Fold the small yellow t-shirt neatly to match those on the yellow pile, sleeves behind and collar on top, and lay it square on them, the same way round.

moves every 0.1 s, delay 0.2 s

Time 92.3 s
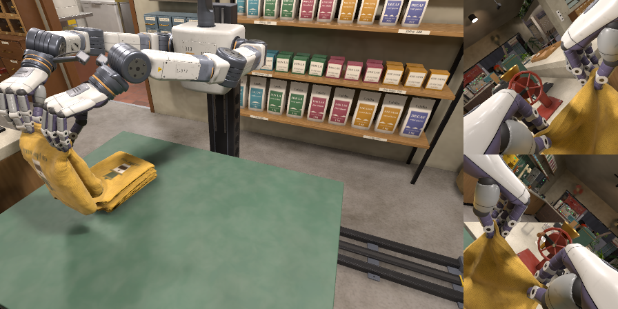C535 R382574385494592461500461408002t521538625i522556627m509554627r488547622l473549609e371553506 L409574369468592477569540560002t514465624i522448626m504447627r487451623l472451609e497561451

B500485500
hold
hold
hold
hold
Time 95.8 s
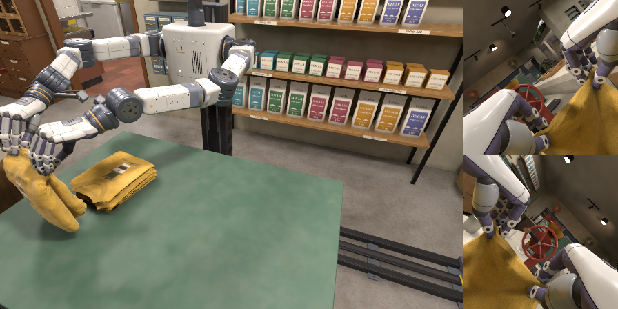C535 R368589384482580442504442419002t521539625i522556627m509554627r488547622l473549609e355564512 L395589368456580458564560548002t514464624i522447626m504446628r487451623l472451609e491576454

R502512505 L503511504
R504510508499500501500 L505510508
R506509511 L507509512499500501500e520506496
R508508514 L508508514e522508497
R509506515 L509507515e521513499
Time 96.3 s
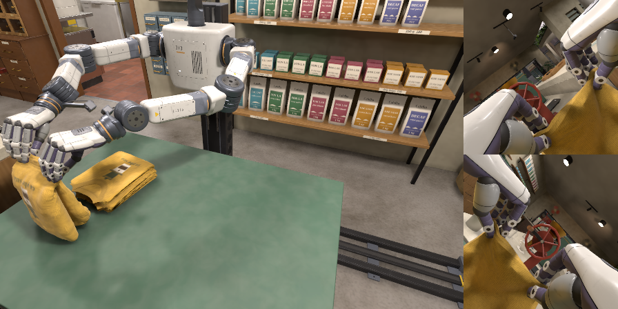C535 R369597386480578440505440420002t521539625i522556627m509554627r488547622l473549609e353570513 L396597370455578456563562547002t514464624i522447626m504446628r487451623l472451609e496582453

R509505515499500500500 L509505515
R508503514 L509503514
R508503514 L509501514499500500500
R508501514 L508501514
R508501514499499501500 L508501514499500501500
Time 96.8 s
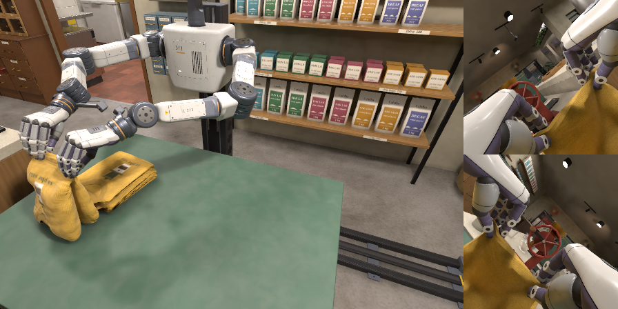C535 R374599394480577439505439421002t521539625i522556627m509554627r488547622l473549609e348574518 L401600378455577456563563546002t514464624i522447626m504446628r487451623l472451609e507588453

R508501514 L508500514
R508501515 L509501514
R508501515 L509500514
R508501514e495500506 L508502514
R508501513e495498506 L508501514
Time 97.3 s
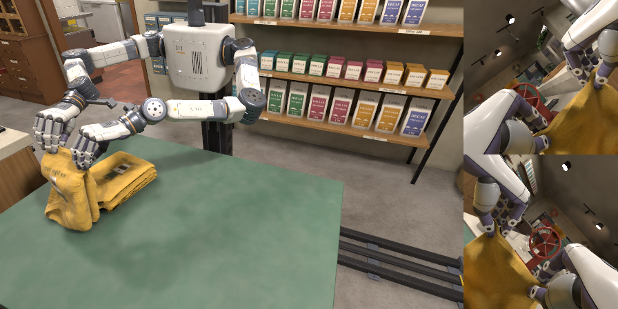C535 R377600401480576439506438421002t521539625i522556627m509554627r488547622l473549609e344576522 L404600385454576454562564545002t514464624i522447626m504446628r487451623l472451609e515593454

R508502513499500501500 L508502514499500501500
R508503514 L508503514
R508504514 L508504513
R507505513 L507504513
R507506512499500500500 L507506512
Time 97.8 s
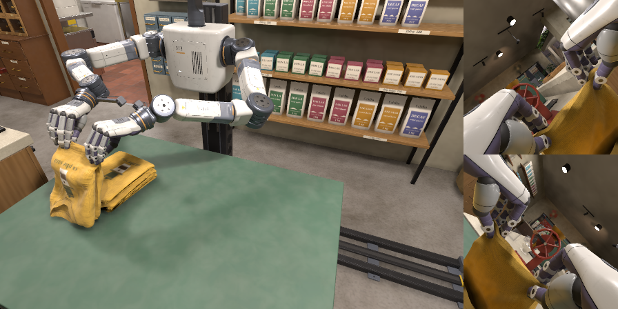C535 R382601409479576438507438422002t521539625i522556627m509554627r488547622l473549609e342577525 L409601393454576454561565545002t514464624i522447626m504446628r487451623l472451609e521598456

R506505511 L507506511499500500500
R505505509 L506505509
R504504507 L504503506
R503503505 L503503504
hold
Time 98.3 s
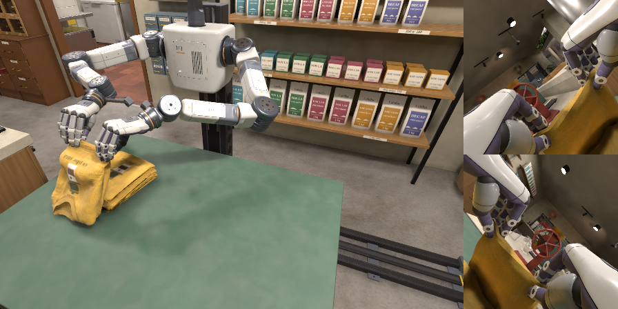C535 R385604415479575437507437423002t521539625i522556627m509554627r488547622l473549609e340581528 L412604399454575453561565544002t514464624i522447626m504446628r487451623l472451609e526603458

hold
hold
L500500501
hold
hold
hold
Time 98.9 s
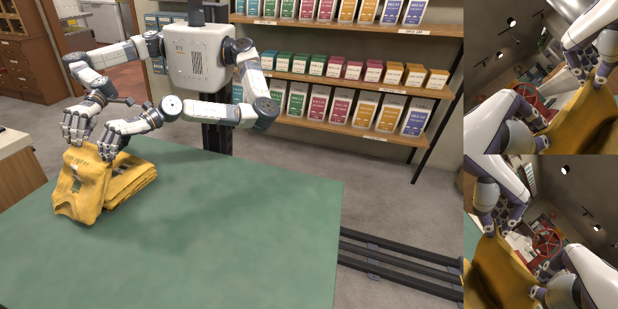C535 R386604415479575437507437423002t521539625i522556627m509554627r488547622l473549609e340581528 L413605400454575453562565544002t514464624i522447626m504446628r487451623l472451609e527603458

hold
R501501502 L501501502
R503502504e499498501 L503502504
R504504507 L504503507499500501500
R505504510499500501500 L505505509e509504504
R506507512 L507507511e510505505
R507508512 L508507512
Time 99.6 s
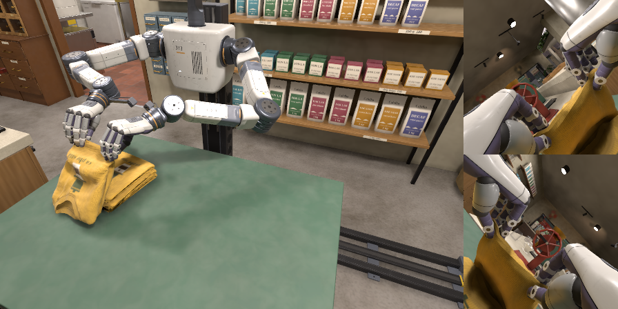C535 R387605417479575437507437423002t521539625i522556627m509554627r488547622l473549609e339581529 L414606402453575453561566544002t514464624i522447626m504446628r487451623l472451609e528605459

R507510512499500500500 L507509512499500501500
R507509511499500501500 L507508511
R506510511499500501500 L507510511
R506509511499500501500 L507510511499500501500
R507510512498500501500 L506511511498500501500
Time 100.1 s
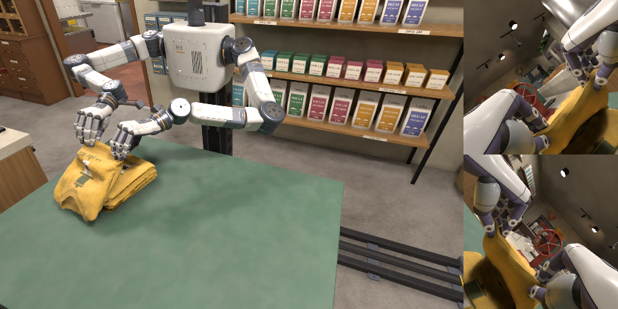C535 R391610424478574436508436424002t521539625i522556627m509554627r488547622l473549609e339585531 L418610408453574452560567543002t514464624i522447626m504446628r487451623l472451609e533609462

R507511511498500501500 L506511511498501501500
R506512511498500501500 L507511511498501501500
R506512510 L507511511498500501500
R506512510499500501500e500508503 L506511510
R506511510498500501500e500506502 L506512510499500501500
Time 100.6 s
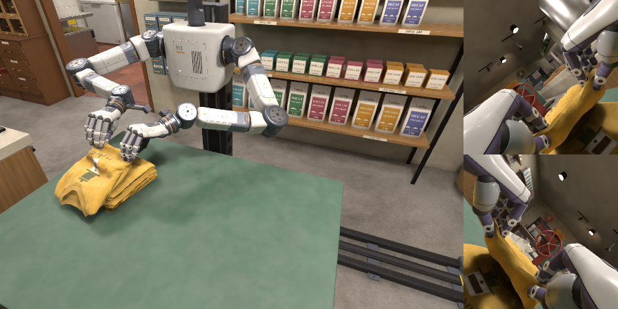C535 R394616429477571434509434426002t521539625i522556627m509554627r488547622l473549609e339590533 L421616414451572450560569541002t514464624i522447626m504446628r487451623l472451609e537615467

R506511510498500501500 L506512510498500501500
R506512510 L506512510498500501500
R506512510499500501500 L506511510499500501500
R506512510 L505512510499500501500
R505511509499500501500 L505511509
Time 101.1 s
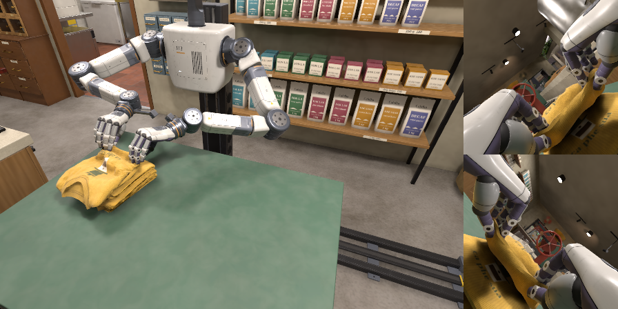C535 R397622435476569432509432427002t521539625i522556627m509554627r488547622l473549609e339594534 L424622419450569448559571539002t514464624i522447626m504446628r487451623l472451609e541622473

R504510507 L505510507499500501500
R503508506499500500500 L504507505
R502505504 L502506504
R501503502
hold
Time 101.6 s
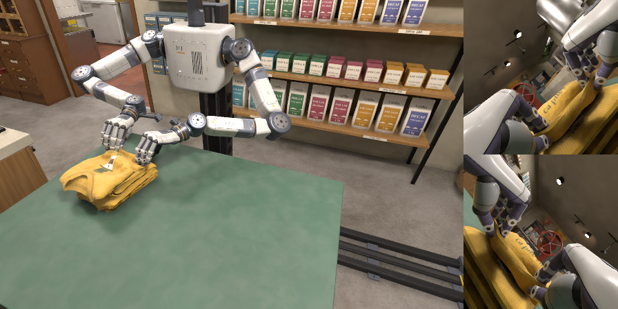C535 R399627439475568431510431428002t521539625i522556627m509554627r488547622l473549609e340599536 L426627423450568447558572538002t514464624i522447626m504446628r487451623l472451609e543626479

hold
hold
hold
hold
hold
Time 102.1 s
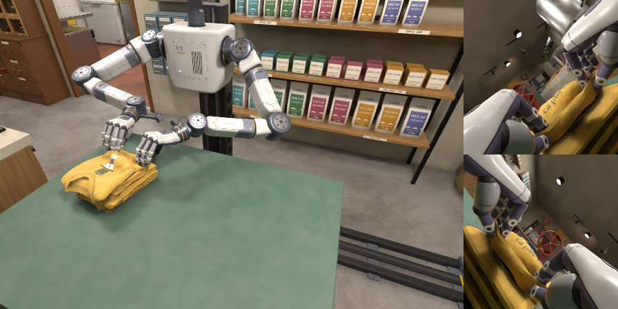C535 R399627439475568431510431428002t521539625i522556627m509554627r488547622l473549609e340600536 L426627423450568447558572538002t514464624i522447626m504446628r487451623l472451609e544627479

hold
hold
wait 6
R500497500 L500497500
R499494499 L500494499
R498490498 L499491498e500492493
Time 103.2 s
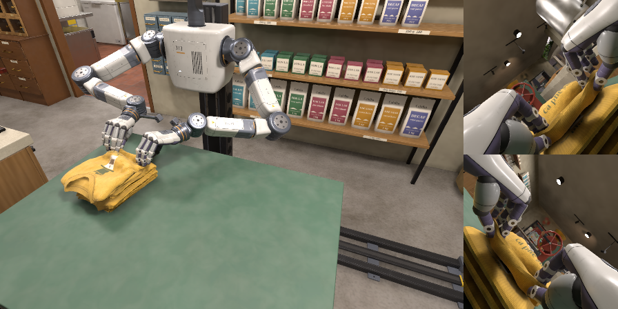C535 R400627439475568431510431428002t521539625i522556627m509554627r488547622l473549609e340600536 L426627423450568447558572538002t514464624i522447626m504446628r487451623l472451609e544627479

R498488497 L498488497
R498484496e498489497 L498484495
R497482495e497487497 L498482494
R496480494e497486497 L497480493
R495480493 L496480493
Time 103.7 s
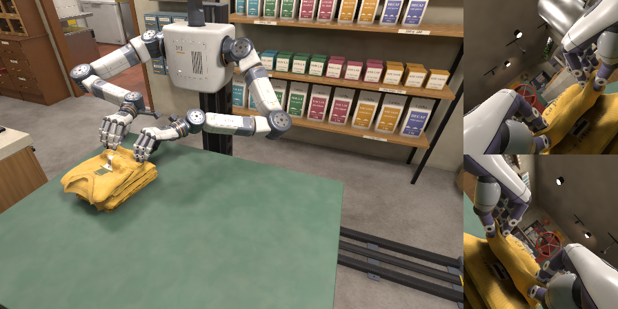C535 R399622437475568431510431428002t521539625i522556627m509554627r488547622l473549609e339596535 L425622422450568447558572538002t514464624i522447626m504446628r487451623l472451609e543623476

R494479492 L495480492
R494480491 L495481492
R494481491 L494481491
R494481490 L494480489
R493481489e499484496 L494481488500500500500
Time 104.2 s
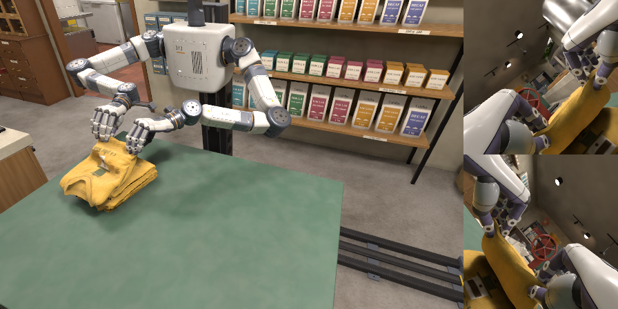C535 R396611433475568431510431428002t521539625i522556627m509554627r488547622l473549609e338590534 L423612418450568447558572538002t514464624i522447626m504446628r487451623l472451609e540617470

R493481488501500500500e499484496 L493482488501500499500
R493482487e500487496 L493482488
R492483487501500499500 L492483487
R492483487501500499500 L492483486501500500500
R492483487501500499500 L492483486
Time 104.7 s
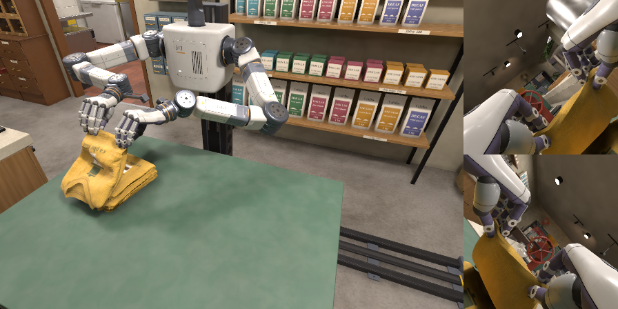C535 R393601427475569432510432428002t521539625i522556627m509554627r488547622l473549609e338583532 L420602412450569448559571539002t514464624i522447626m504446628r487451623l472451609e536609463

R492485486 L492484486501500499500
R491485485501500500500 L492486485501500499500
R491486485501500500500 L492487484
R490487484501500499500 L491487484501500500500
R490488484e503488495 L491487484e489482492
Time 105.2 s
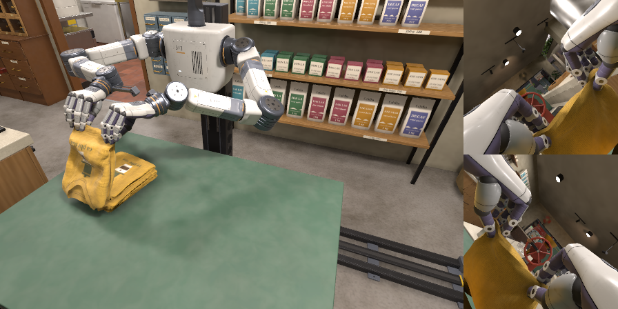C535 R389593420476571433509433426002t521539625i522556627m509554627r488547622l473549609e339578529 L415593404451571449559570540002t514464624i522447626m504446628r487451623l472451609e530602458

R490487484 L491487484501500499500e489482493
R491487485501500499500 L491487484e487485494
R491486485 L491487485501500500500
R491485485 L491486485501500500500
R491485486500500500500 L492485486
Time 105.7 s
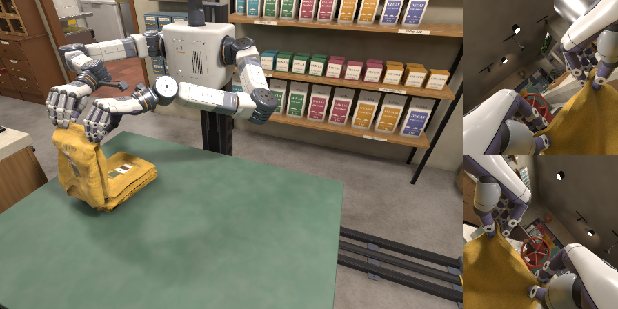C535 R384586411477572435508435425002t521539625i522556627m509554627r488547622l473549609e340572526 L410587395452572451560568541002t514464624i522447626m504446628r487451623l472451609e523593454

R492485487501500500500 L493485487
R493485488 L493486488501500499500
R494487490 L494487489
R494489492500500500500 L495489492
R496491494 L497491494
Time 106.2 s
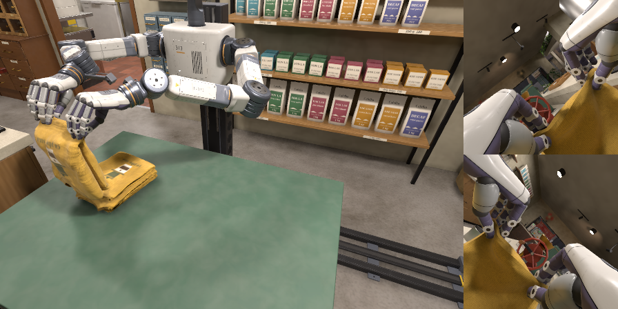C535 R379579404478574436508436424002t521539625i522556627m509554627r488547622l473549609e343567523 L406579388453574452561567543002t514464624i522447626m504446628r487451623l472451609e516585452

R498494496 L498494496
L499497498
L500499499
hold
hold
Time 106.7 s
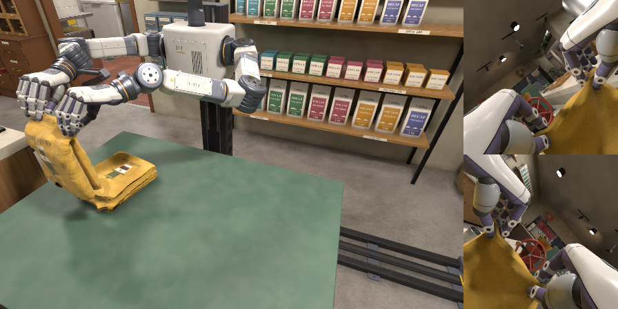C535 R378575401478574436508436424002t521539625i522556627m509554627r488547622l473549609e344564522 L404575385453574452561567543002t514464624i522447626m504446628r487451623l472451609e513582451

hold
hold
hold
hold
hold
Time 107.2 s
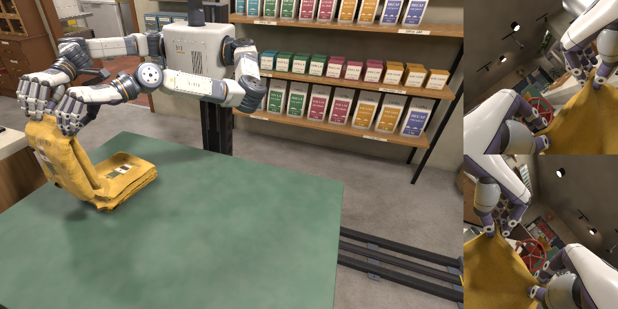C535 R378575401478574436508436424002t521539625i522556627m509554627r488547622l473549609e344564522 L404575385453574452561567543002t514464624i522447626m504446628r487451623l472451609e513582451

hold
hold
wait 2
R500502500 L500502500
R500504500 L500505500
R500508501 L500508501
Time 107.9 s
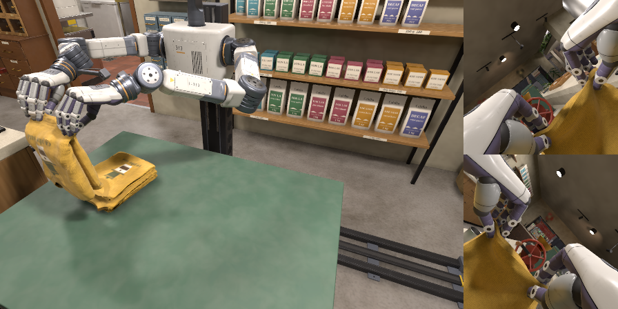C535 R378575401478574436508436424002t521539625i522556627m509554627r488547622l473549609e344564522 L404575385453574452561567543002t514464624i522447626m504446628r487451623l472451609e513582451

R500510501 L501510501
R501513502499500500500 L501513502499500501500
R501514502e498506502 L502514502
R502516503e498508502 L502515503499500501500
R502515504499500501500e497510503 L503515504
